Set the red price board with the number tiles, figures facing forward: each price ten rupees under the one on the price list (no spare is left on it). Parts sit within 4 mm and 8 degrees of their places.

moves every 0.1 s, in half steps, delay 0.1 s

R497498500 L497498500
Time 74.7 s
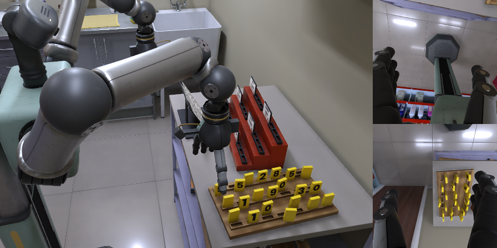C535 R517640402499600501474499596126t500425645i523574647m500574647r477574647e460562351 L467633505501600500527500404126t500576645i523426647m500426647r477426647e408558555

B500501504
B501502514
B503503527
B505505540
B506507551
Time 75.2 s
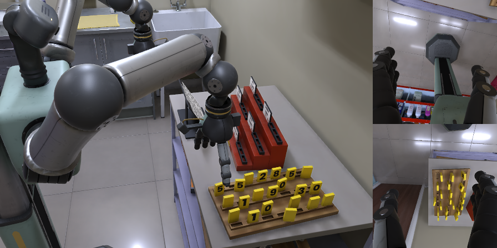C535 R520640413499600501466499594126t500425645i523574647m500574647r477574647e468562359 L463632512500600500534500406126t500576645i523426647m500426647r477426647e400558558

B506509560
B507510567
B507510573
B507510573
B507510572
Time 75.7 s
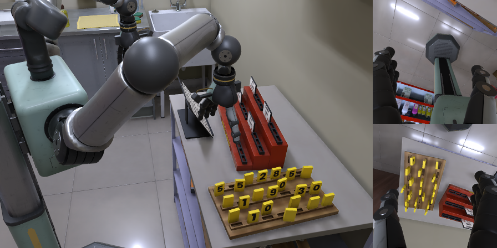C535 R525640456499600500443499582126t500425645i523574647m500574647r477574647e488562389 L445633537500600500557500418126t500576645i523426647m500426647r477426647e372558564

B507510570
B506509564
B506508555
B505506544
B504505534
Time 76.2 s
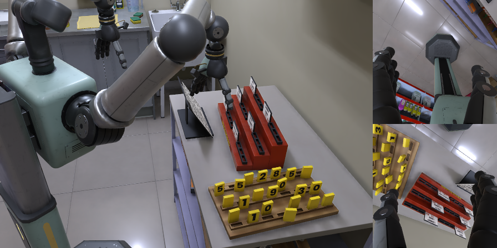C535 R521640493499600500426499567126t500425645i523574647m500574647r477574647e500562420 L423633554501600500574500433126t500576645i523426647m500426647r477426647e347558564

B502503521
hold
hold
hold
hold
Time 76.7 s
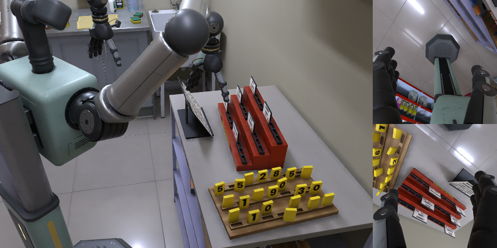C535 R519640498499600500424499565126t500425645i523574647m500574647r477574647e501562425 L420632555500600500576500435126t500576645i523426647m500426647r477426647e343558563

hold
hold
hold
hold
hold
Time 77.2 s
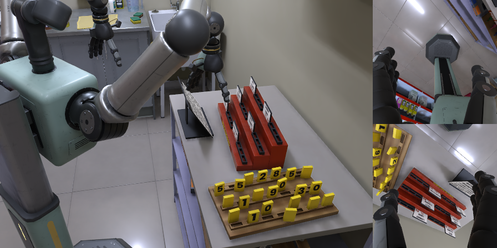C535 R519640499499600500424499565126t500425645i523574647m500574647r477574647e501562425 L420633556500600500576500435126t500576645i523426647m500426647r477426647e343558563

B501500504
B502500513
B504501527
B507501540
B509502551
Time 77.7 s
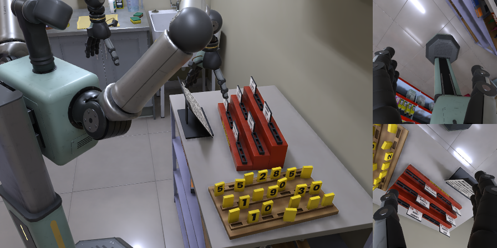C535 R517640509499600500419499559126t500425645i523574647m500574647r477574647e504562435 L413632559500600501581500441126t500576645i523426647m500426647r477426647e336558561

B510502559
B511502567
B512502572
B513503574
B513503572
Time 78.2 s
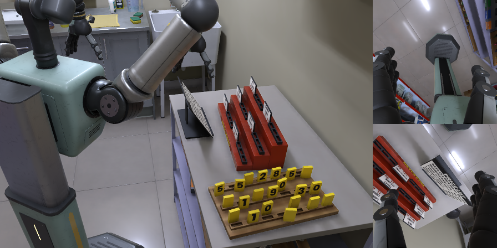C535 R502640547499600500407499536126t500425645i523574647m500574647r477574647e509562471 L390633568500600500593500464126t500576645i523426647m500426647r477426647e315558551

B512502570
B511502567
B509502557
B508502549
B506501537
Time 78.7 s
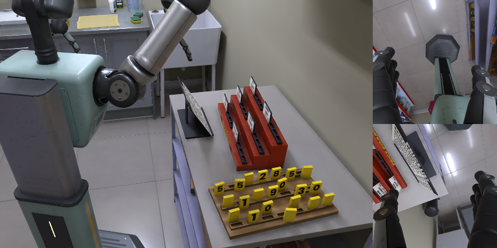C535 R480640577499600499401499513126t500425645i523574647m500574647r477574647e505562505 L366633571500600500599500487126t500576645i523426647m500426647r477426647e297558536

B504501523
B502500510
hold
hold
hold
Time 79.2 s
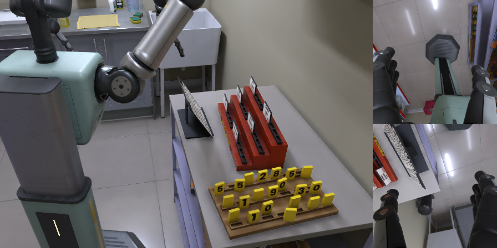C535 R476640582499600499400499509126t500425645i523574647m500574647r477574647e503562511 L362632571500600501600500491126t500576645i523426647m500426647r477426647e295558533

hold
hold
R499496499 L499496499
R500484497e497486503 L500484497e501486501
R498468496e499468504 L498468496e500470503
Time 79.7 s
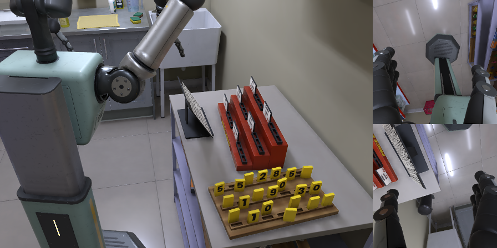C535 R476639582499600499400499509126t500425645i523574647m500574647r477574647e503561511 L362631572500600500600500491126t500576645i523426647m500426647r477426647e295557533

R498454496e497458503 L498456496e501458501
R498446496e494454503 L498448496e504454498
R499448499e494454503 L500450497e506456500
R499456499e496458504 L499456499e503458503
R499460499e499460504 L499460499e502460504
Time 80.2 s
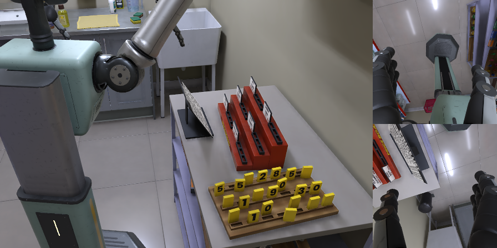C535 R476625582499600499400499509126t500425645i523574647m500574647r477574647e503549510 L362618571500600501600500491126t500576645i523426647m500426647r477426647e295545533

R499470499e503464506 L500468497e499464507
R500484497e504478507 L500484497e499476507
hold
hold
hold
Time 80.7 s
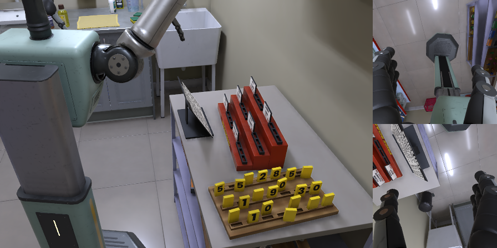C535 R476622582499600499400499509126t500425645i523574647m500574647r477574647e504544511 L362614571500600500600500491126t500576645i523426647m500426647r477426647e295540533

hold
R517498488507502504500t500501500i500499500m500499500r500499500e517504472
R536498476514506508500t500504500i500496500m500496500r500496500e542514438
R562498460524510512500t500507500i500492500m500492500r500492500e569536400
R582498448532512516500t500510500i500491500m500491500r500491500e586566375
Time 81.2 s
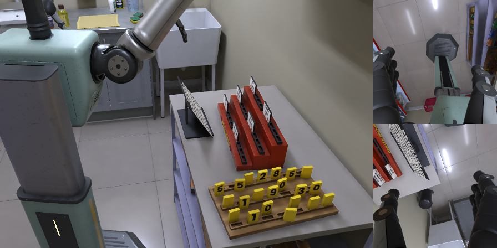C535 R484621578494599510401493513123t500429645i523569647m500569647r477569647e513548497 L362614572500600500600500491126t500576645i523426647m500426647r477426647e295540533

R574502446530512514500t500510500i500490500m500490500r500490500
R563504452524510509500t500509500i500490500m500490500r500490500
R557504460521510506500t500507499i500489499m500489499r500489499
R544502467517508505500t500506499i500489499m500489499r500489499
R533502471513506504500t500506500i500489500m500489500r500489500
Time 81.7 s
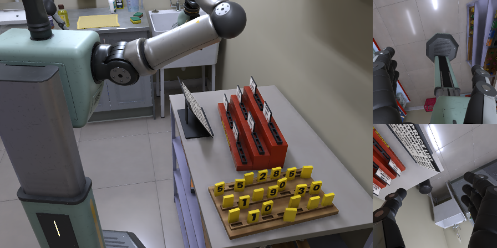C535 R500622567486593534404479518096t500440645i523554647m500554647r477554647e529571476 L362614571500600500600500491126t500576645i523426647m500426647r477426647e295540533

R530502471510506504500t500507499i500495500m500495500r500495500
R529500469509504503500t500508499i500494500m500494500r500494500
R530500468510504501500t500509500e491516442
R536502465513506504500t500501500i500499500m500499500r500499500e482514423
R542504457514506505500t500507500i500494500m500494500r500494500
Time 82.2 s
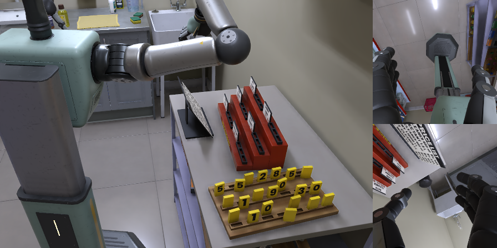C535 R510623559484588545406472520077t500450645i523544646m500544646r477544646e530586458 L362614571500600500600500491126t500576645i523426647m500426647r477426647e295540533

R548506452514506505500t500499500i500499500m500499500r500499500
R556510443517508505500t500503500i500499500m500499500r500499500
R564514431519508506500t500503500i500499500m500499500r500499500
R569516420517506505500t500514499i500494500m500494500r500494500
R569516417517502502500t500502500i500501500m500501500r500501500
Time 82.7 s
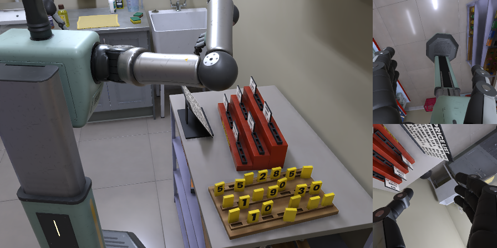C535 R527626543483578560409464521068t500455645i523541646m500541646r477541646e517592430 L362614571500600500600500491126t500576645i523426647m500426647r477426647e295540533

R566518417514500502500t500501500
R566520414511500502500t500497500
R561520414508498500500
R558520412506496497500
R553522408503492497500
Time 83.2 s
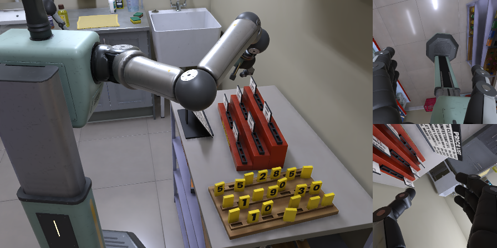C535 R546632519481571568409462515069t500456645i523543646m500543646r477543646e504594417 L362614571500600500600500491126t500576645i523426647m500426647r477426647e295540534

R550522408503490497500
R549522406501490496500
R545524405500488494500
R540524404497486494500
R539526402494484492500
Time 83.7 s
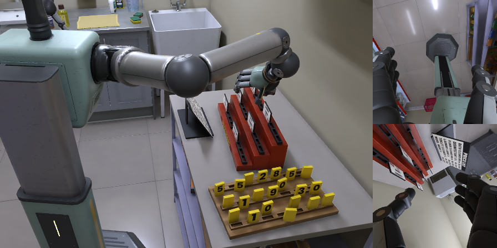C535 R559639493477571566406465505069t500456645i523543646m500543646r477543646e501581419 L362614571500600501600500491126t500576645i523426647m500426647r477426647e295540534

R535526401495484490500
R530526400494482489500
R528526400494482489500
R525526400492482488500
R520526399491480486500
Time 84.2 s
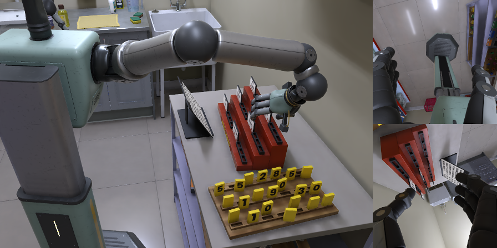C535 R568646466473577558404474490069t500456645i523543646m500543646r477543646e507568432 L362614571500600501600500491126t500576645i523426647m500426647r477426647e295540533

R515528396492480485500
R510528398492480485500
R506528396491480483500
R505528395489478482500
R501528397491478481500
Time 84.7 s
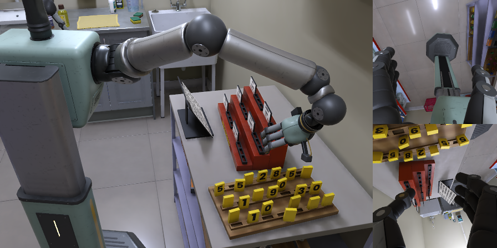C535 R571655437475585547405487472069t500456645i523543646m500543646r477543646e513569438 L362614571500600500600500491126t500576645i523426647m500426647r477426647e295540533

R496528398492480482500
R492526405492482482500
R491522418492484482500
R491516439494488486500
R494508465496494493500
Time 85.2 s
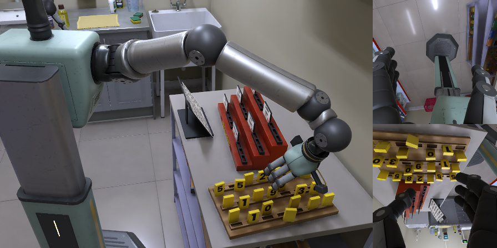C535 R570662413482591538410499457069t500456645i523543646m500543646r477543646e511573433 L362614571500600501600500491126t500576645i523426647m500426647r477426647e295540533

R497502486497498497500
hold
R497498500500500500500
R497498500
hold
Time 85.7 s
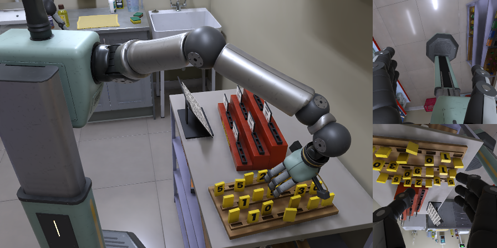C535 R570662411482591537410500456069t500456645i523543646m500543646r477543646e511574433 L362614571500600501600500491126t500576645i523426647m500426647r477426647e295540533

hold
hold
R497496500
hold
R496498499
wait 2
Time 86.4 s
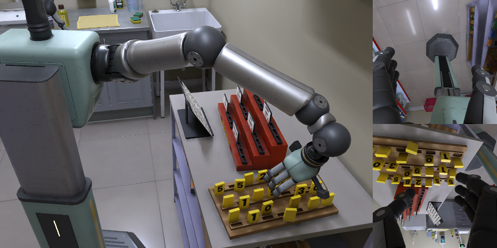C535 R570662411482591537410500456069t500456645i523543646m500543646r477543646e511574433 L362614571500600501600500491126t500576645i523426647m500426647r477426647e295540533

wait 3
Re493492499
hold
R499496499e493492496
hold
R497498500
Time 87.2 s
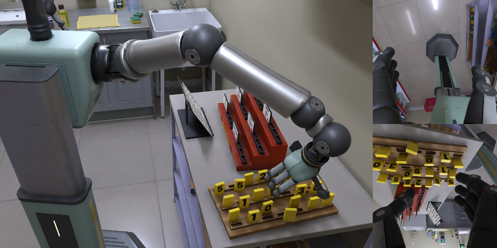C535 R570662411482591536410499456070t500456645i523543646m500543646r477543646e510572432 L362614571500600501600500491126t500576645i523426647m500426647r477426647e295540533

hold
hold
Re500508494
hold
R496498502501500499500t500501500i500499500m500499500r500499500e501514493
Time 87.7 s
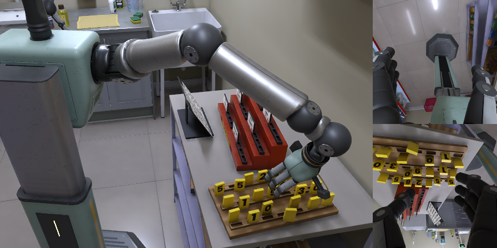C535 R570662411482591536410499456070t500456645i523543646m500543646r477543646e510572432 L362614571500600500600500491126t500576645i523426647m500426647r477426647e295540533

R495498512t500505500i500496500m500496500r500496500e501506499
R490498526t500508500i500492500m500492500r500492500
R485496546499514499500t500511500i500490500m500490500r500490500
R480496563491534497500t500512500i500488500m500488500r500488500
R473496576487550496500t500512500i500488500m500488500r500488500
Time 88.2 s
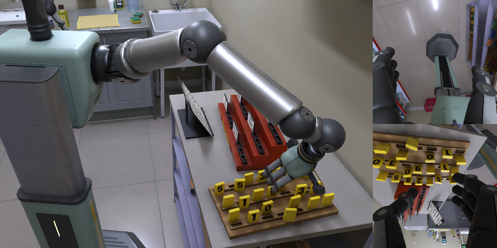C535 R568662419486592537407500463053t500464645i523535646m500535646r477535646e508563437 L362614571500600501600500491126t500576645i523426647m500426647r477426647e295540533

R472496580484562496500t500512500i500488500m500488500r500488500e476410573
R474508577484566499500t500511500i500489500m500489500r500489500e480428571
R476526576486566501500t500506499i500497500m500497500r500497500e494448577
R480542569485568502500t500501500e516470589
R482554560485568505500t500502500i500498500m500498500r500498500e533492596
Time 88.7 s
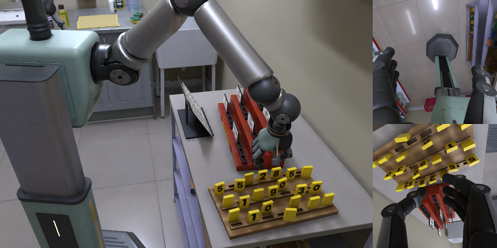C535 R562666440506597524403500522026t500478645i523521646m500521646r477521646e506546459 L362614571500600501600500491126t500576645i523426647m500426647r477426647e295540534

R485560554486566506500t500506498i500496499m500496499r500496499e534506578 L499500499
R485560551486566509500t500499500i500500501m500500501r500500501
R483562550488568510500t500501500i500498500m500498500r500498500
R483562547489566512500t500508498i500496499m500496499r500496499
R487560546492564512500t500498501i500499500m500499500r500499500
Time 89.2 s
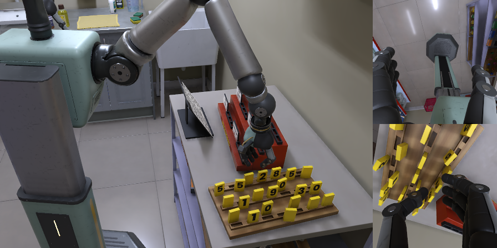C535 R558684455507600506435500576022t500479644i523520647m500520647r477520647e514549473 L362614571500600500600500491126t500576645i523426647m500426647r477426647e295540533

R489558541492560512500t500499500i500499500m500499500r500499500
R493548531495542509500t500497502i500501501m500501501r500501501
R495534517499520504500t500500501
R496518507
hold
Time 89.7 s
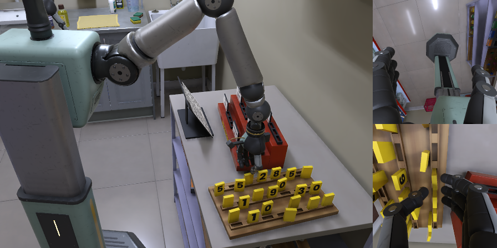C535 R556697464500600500469500595021t500480645i523519647m500519647r477519647e520557473 L362614571500600500600500491126t500576645i523426647m500426647r477426647e295540533

R496498499i500499500m500499500r500499500
hold
R499500499
R500512497
R500528494501498501500
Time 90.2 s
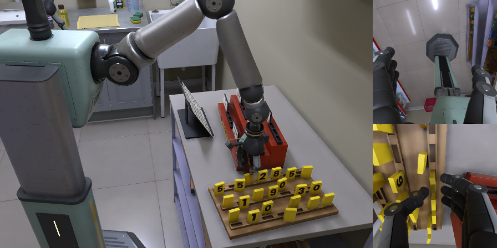C535 R556698464500600500468500595020t500481645i523518647m500518647r477518647e521557473 L362614571500600500600500491126t500576645i523426647m500426647r477426647e295540533

R500536494
R500532497
R497522497
hold
hold
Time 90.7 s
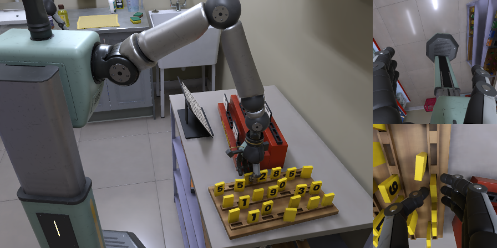C535 R556706463499600501468499595020t500481645i523518647m500518647r477518647e525563472 L362614571500600500600500491126t500576645i523426647m500426647r477426647e295540533

hold
hold
R499498499
Rt500505500m500490500
hold
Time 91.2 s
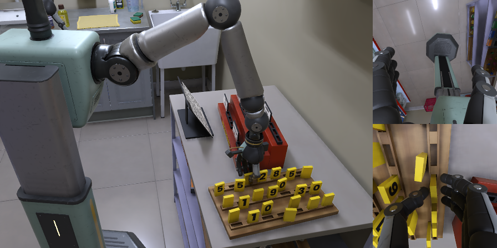C535 R556706463499600501468499595017t500481645i523518647m500516647r477518647e524563472 L362614571500600500600500491126t500576645i523426647m500426647r477426647e295540533

hold
hold
Rm500496499
Rt500503500m500495498
Rt500504499m500493497
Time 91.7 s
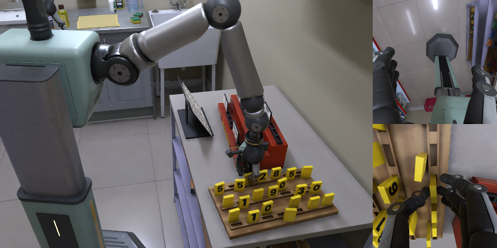C535 R556705463499600501468499595007t500484645i523518647m500509647r477518647e524563472 L362614571500600500600500491126t500576645i523426647m500426647r477426647e295540533

Rt500505498m500493496
Rm500492496
Rt500506497m500492496
hold
hold
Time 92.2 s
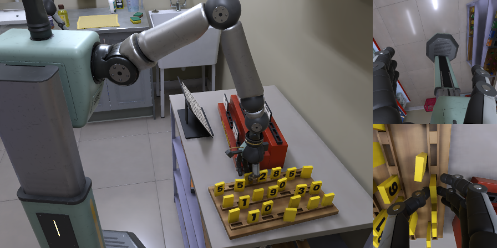C535 R556706463499600501468499595006t500485645i523518647m500509647r477518647e524563472 L362614571500600500600500491126t500576645i523426647m500426647r477426647e295540533

R499480499
R499456501500498500500
R496428513500488500500
R494412527500476500500e456436530
R493414551500470500500e453440541
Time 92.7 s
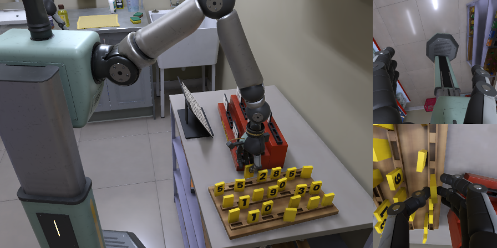C535 R556692466499600500459499591006t500486645i523518647m500509647r477518647e517553476 L362614571500600501600500491126t500576645i523426647m500426647r477426647e295540533

R494428577500466500500e458450545
R493456592501466501500e472470545
R494478604501466501500
R494490606500466500500
R491492606500466500500
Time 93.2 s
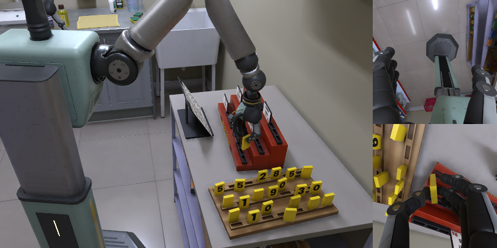C535 R555681492499600500432499573006t500486645i523518647m500509647r477518647e510544489 L362614571500600500600500491126t500576645i523426647m500426647r477426647e295540533

R488492609503464500500e498500531
R490492608503464500500e507508507
R491494606500466500500e519518491
R493494608500466500500e528526491
R491496609503464500500e534534499
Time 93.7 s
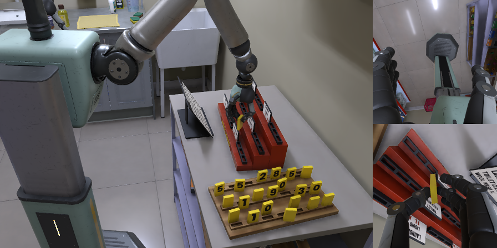C535 R552680523498600500411499546006t500486645i523518647m500509647r477518647e513547491 L362614571500600501600500491126t500576645i523426647m500426647r477426647e295540533

R491496609503464500500e529534522
R491494609500466500500e516528553
R490496611500466500500e507524569
R490496611501466499500e509532566
R490498608501464499500e504532569
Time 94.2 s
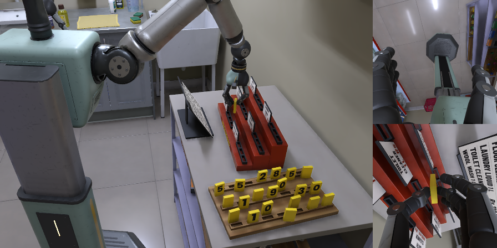C535 R551679554498600500401498514006t500486645i523518647m500509647r477518647e518555504 L362614572500600500600500491126t500576645i523426647m500426647r477426647e295540533

R491504601501466499500
R491510592501470499500e494534574
R492516567501480501500e505538551
R496520534501492501500e507530528
R498512511e505518515
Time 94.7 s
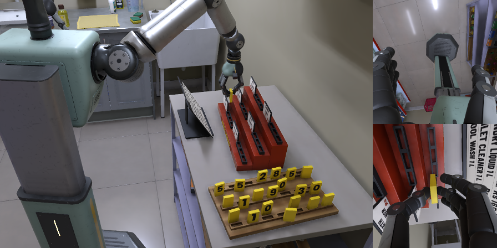C535 R549684575498600500400498492006t500486645i523518647m500509647r477518647e518564519 L362614572500600500600500491126t500576645i523426647m500426647r477426647e295540533

R497502500
hold
R497496497
hold
hold
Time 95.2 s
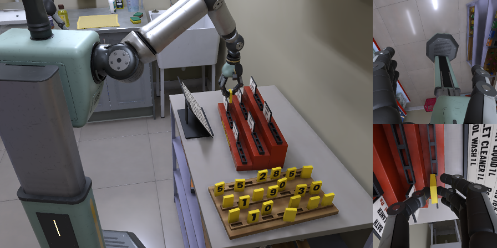C535 R549684575498600500400498492006t500486645i523518647m500509647r477518647e518564520 L362614571500600500600500491126t500576645i523426647m500426647r477426647e295540533

hold
R500496497
hold
hold
hold
R494508489499498501500
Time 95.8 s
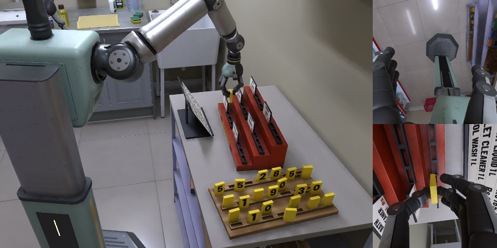C535 R549684575498600500400498492006t500486645i523518647m500509647r477518647e518564520 L362614571500600500600500491126t500576645i523426647m500426647r477426647e295540533

R491524483499498504500
R494544486499500504500
R496556493500500503500
R499548499
R499534499
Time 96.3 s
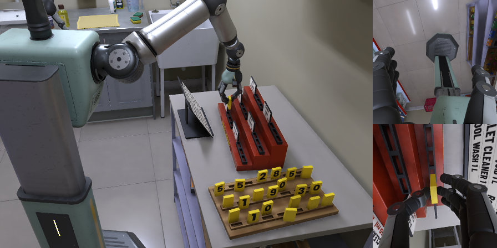C535 R548695573495600499401495491006t500486645i523518647m500509647r477518647e521571522 L362614571500600501600500491126t500576645i523426647m500426647r477426647e295540533

R497516497
hold
R497496497
hold
hold
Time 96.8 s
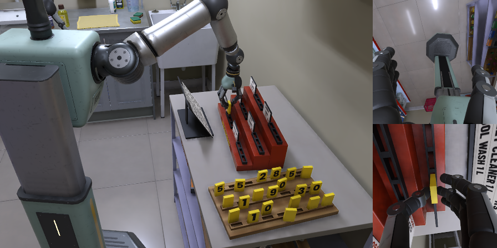C535 R548698573495600499401495491006t500486645i523518647m500509647r477518647e521573522 L362614571500600501600500491126t500576645i523426647m500426647r477426647e295540533

R499502499
R497506500
R497506500
R499506499
R497506497
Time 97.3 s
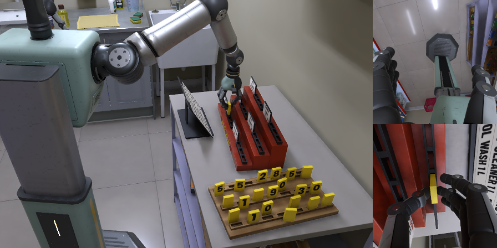C535 R548700573495600499401495491006t500486645i523518647m500509647r477518647e522574523 L362614571500600500600500491126t500576645i523426647m500426647r477426647e295540533

R497506497
R497506497
R499506499
R499506499
R499506499
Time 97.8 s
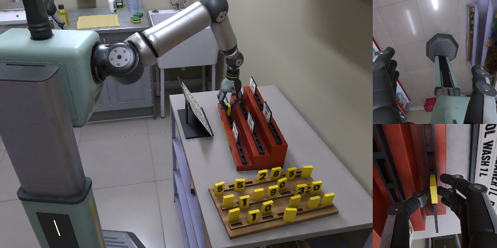C535 R548702573495600499401495491006t500486645i523518647m500509647r477518647e522576523 L362614571500600500600500491126t500576645i523426647m500426647r477426647e295540533

hold
hold
hold
R497498497t500492500m500509500
Rt500487500m500508499
Rt500484499m500508499
